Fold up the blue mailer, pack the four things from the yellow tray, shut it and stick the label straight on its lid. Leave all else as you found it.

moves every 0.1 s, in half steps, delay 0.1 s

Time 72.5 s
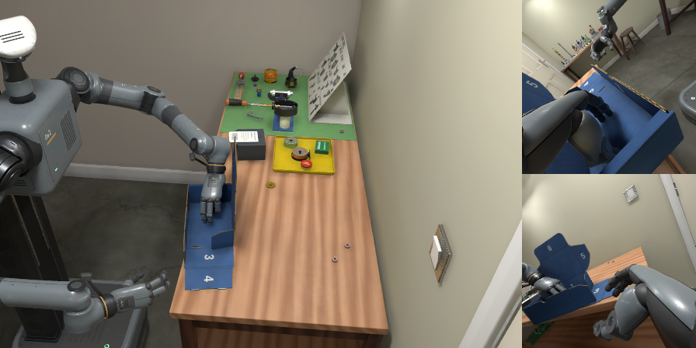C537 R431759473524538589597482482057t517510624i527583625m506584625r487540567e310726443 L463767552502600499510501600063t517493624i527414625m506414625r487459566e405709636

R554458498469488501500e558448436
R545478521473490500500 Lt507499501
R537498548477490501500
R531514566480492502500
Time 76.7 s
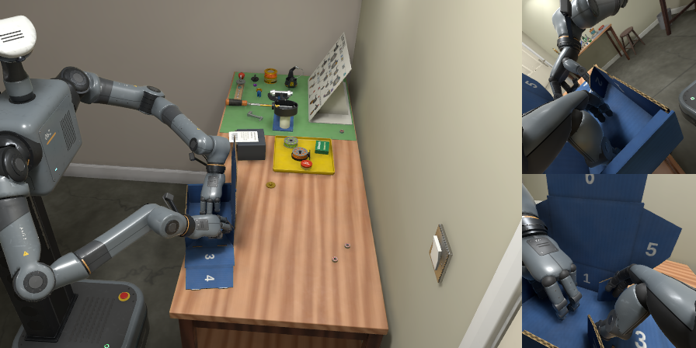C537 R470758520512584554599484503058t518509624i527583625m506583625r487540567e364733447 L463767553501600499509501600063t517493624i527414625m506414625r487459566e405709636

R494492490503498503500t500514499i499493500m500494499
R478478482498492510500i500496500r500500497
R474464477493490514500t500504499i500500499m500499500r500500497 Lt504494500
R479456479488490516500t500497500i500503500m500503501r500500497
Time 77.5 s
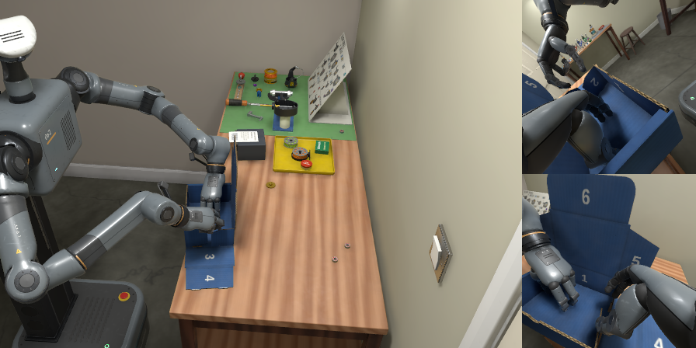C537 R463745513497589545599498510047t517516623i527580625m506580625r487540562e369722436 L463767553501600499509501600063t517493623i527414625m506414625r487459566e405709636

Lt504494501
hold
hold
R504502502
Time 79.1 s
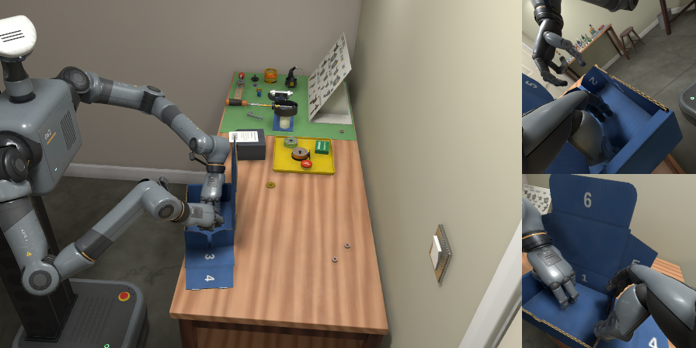C537 R463744513495590543599500511057t517510623i527583625m506584624r487540567e366739456 L463767553501600499509501600062t517492624i527414625m506414625r487459566e405708636

hold
R506502498499500501500t500499500i500501500m500501500
R509500474486500502500t500496500i500504500m500504500
R515498444471500504500
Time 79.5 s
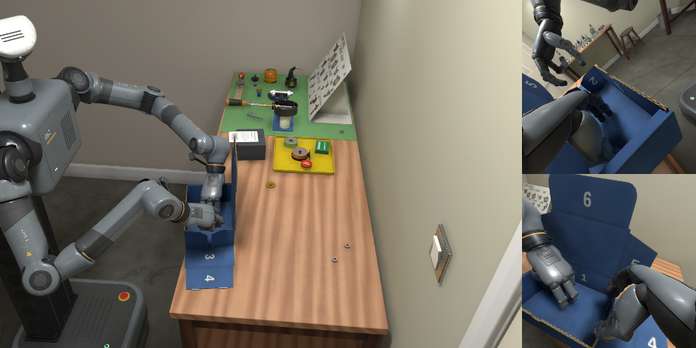C537 R463744512495591542599500511058t517509623i527584625m506584624r487540567e366739456 L463767553501600499509501600062t517493624i527414625m506414625r487459566e405708636

R529512437467500505500
R547534442469502504500t500499500
R563552450471500504500
R571562456474500504500
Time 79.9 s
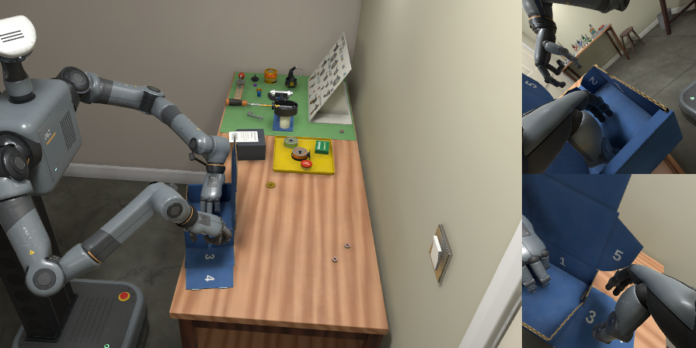C537 R470748498493598519599506510065t517506623i527587625m506587624r487540567e372733451 L463767553501600499509501600063t517493623i527414625m506414625r487459566e405709636

R560562465480500502500 Lt505494500
R543556476487500501500
R524548484494500500500
R508540491
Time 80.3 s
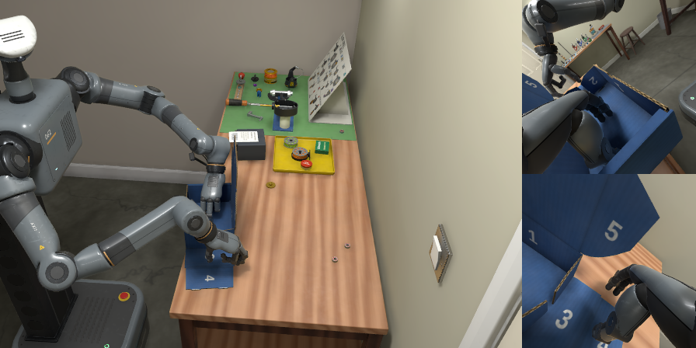C537 R480760491490599507599509509065t517506623i527587625m506587624r487540567e379730452 L463767553501600499509501600063t517493623i527414625m506414625r487459566e405708636

R496532496499500499500 L493528504
R489524496 L493526504t504494501
R480514496500504500500 L491524502493502504500m500499500
R473506497500506500500 L489522502493504504500
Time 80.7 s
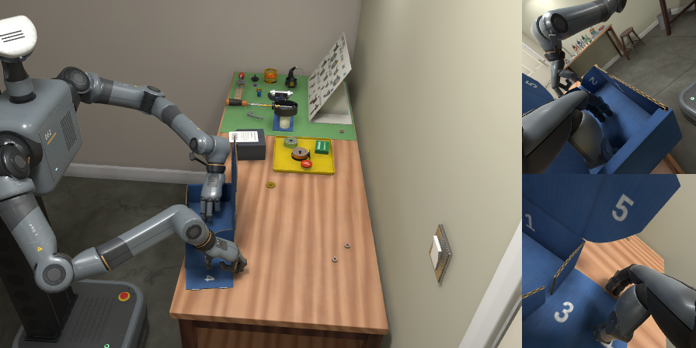C537 R479766489491599506599508509065t517506623i527587625m506588624r487540567e377731452 L463767553501600499510501600062t517493623i527414625m506414625r487459566e405709637

R466504498499508501500 L487522503494508505500
R466504498500510503500 L486522502494510505500t505494501
R469504498501512501500m500498500 L486522502494510502500
R469504498501512501500 L486522502494510502500
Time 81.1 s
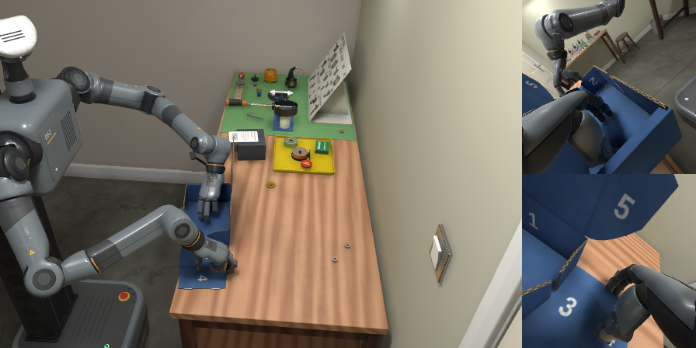C537 R471766488492599507600508501066t517506623i527587625m506589624r487540567e369734451 L461767553501600498517502599063t517492624i527414625m506413625r487459566e405709636

R468504497500512503500m500497500 L487522503496512504500t504494501
R470502497500510503500 L487524503494510505500
R486492499m500497500 L490524501494506505500t503495501
R500478500500502500500 L491528502
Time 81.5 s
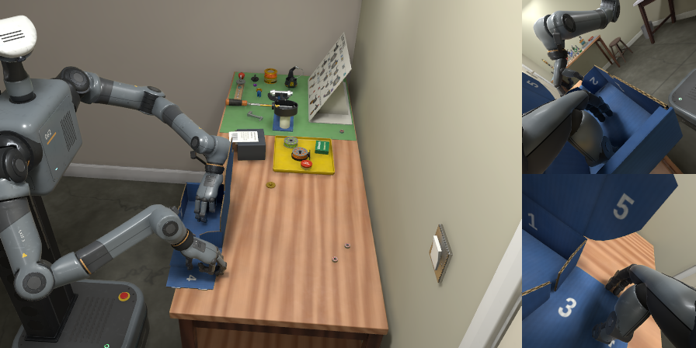C537 R464766488492599507599508494065t517506623i527587625m506588624r487540567e364736450 L459767553500600498524502597062t518492624i527414625m506413625r487459566e405708636

R501468501504502499500m500499500 L494532502t503495501
R494468500510502499500m500501500 L496534504
R477478499520504496500 L496536504
R463492498530506492500 Lt502495500
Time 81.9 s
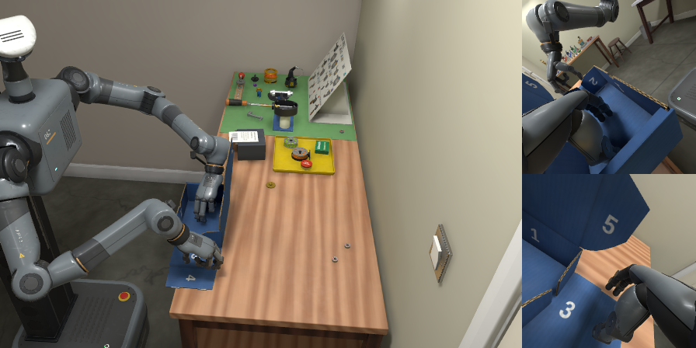C537 R461758488495599516600506492065t517506623i527587625m506587624r487540567e360736449 L459767553501600499524501597063t518493624i527414625m506413625r487459566e406708635

R453498499536508489500
R453498499536508489500
R455498500536508489500
R455500500536508489500 Lt501495500
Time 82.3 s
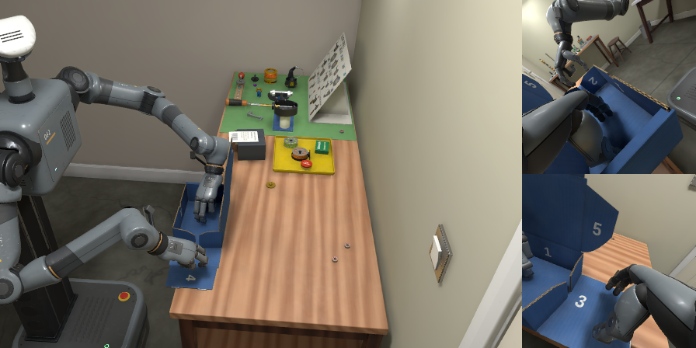C537 R452757488504592539599501488065t517506623i527587625m506587624r487540567e345739450 L459767553501600499524501597063t518493624i527414625m506413625r487459566e406708635

R455502500535508491500
R453502501535508491500 Lm500501500
R453504504536508489500
R453508507536508489500
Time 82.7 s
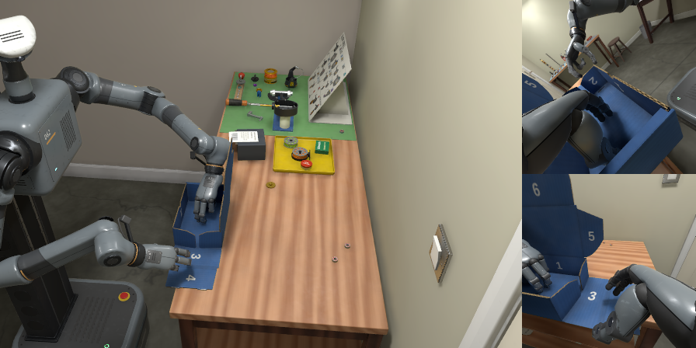C537 R439756489516576564598496481065t517506623i527587625m506587624r487540567e320740457 L459767553500600499524501597063t517493623i527414625m506413625r487459566e406708635

R451512508537506491500
R451514508536506489500 Lt501494501
R450514510536508489500
R450514510535508491500
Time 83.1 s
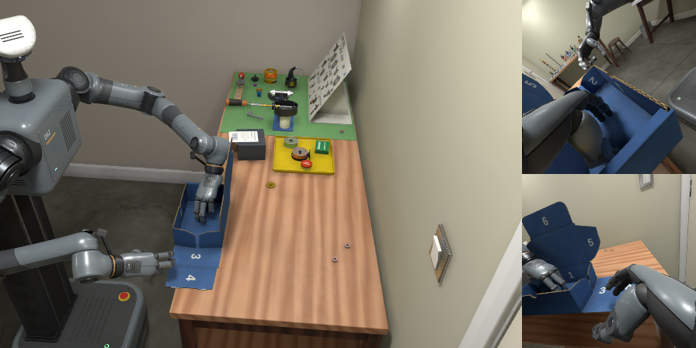C537 R429757491524557579597493475065t517506623i527587625m506587624r487540567e307736461 L459767553500600499524501597063t517493623i527414625m506414625r487459566e406708635

R451516511535508491500e442468522
R452518513537508491500e451476532 Lt501494501
R467530514537506491500e473496545
R485546516535506491500
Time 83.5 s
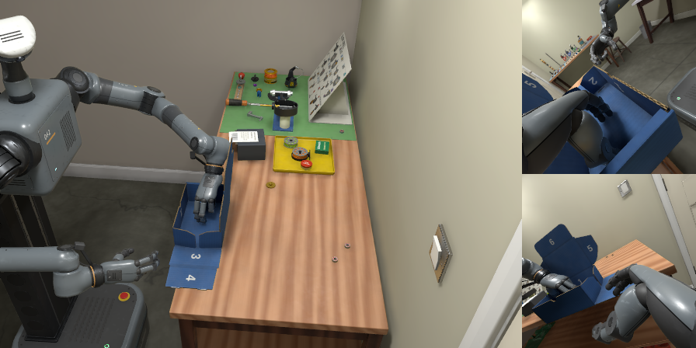C537 R417761495534528590594494466065t517506623i527587625m506587624r487540567e292729470 L459767553501600499524501597063t517493624i527414625m506414625r487459566e406709635

R502560517533506489500e520532559
R509570519532506491500e534536542
R512574519532506491500e542536524
R510572518530506492500e546534516
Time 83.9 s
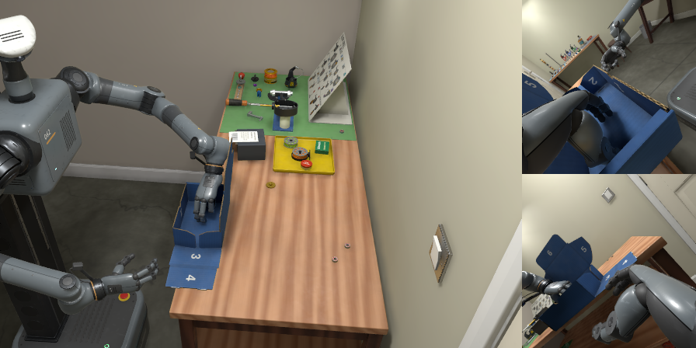C537 R417774498540502592592495460065t517506623i527587625m506587624r487540567e299737480 L459767553501600499524501597062t517493624i527414625m506414625r487459566e406708635

R509546510520504496500e532522509
Re511508501
Lt501494501
hold
